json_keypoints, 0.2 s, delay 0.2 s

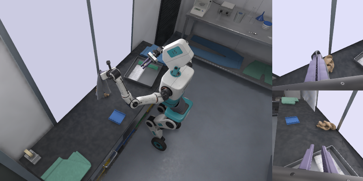R 446 -39 222, 32 76 -57, 92 -39 0, 26. L 513 489 514, 76 -21 -62, -26 -97 2, 2. Base. Camera -290 1231 1639, 33 -53 -78, -81 -58 6
{"right": {"points": [407.9, -129.8, 290.7, 424.9, -30.3, 221.8, 467.0, -47.9, 221.9]}, "left": {"points": [422.3, 514.6, 587.9, 510.2, 478.3, 513.8, 515.9, 499.5, 513.5]}, "base": [0.0, 0.0, 0.000]}

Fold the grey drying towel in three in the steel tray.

{"right": {"points": [407.7, -129.8, 290.7, 424.8, -30.4, 221.8, 466.9, -48.0, 222.0]}, "left": {"points": [422.3, 488.4, 587.8, 509.2, 454.2, 511.6, 512.7, 476.1, 509.0]}}
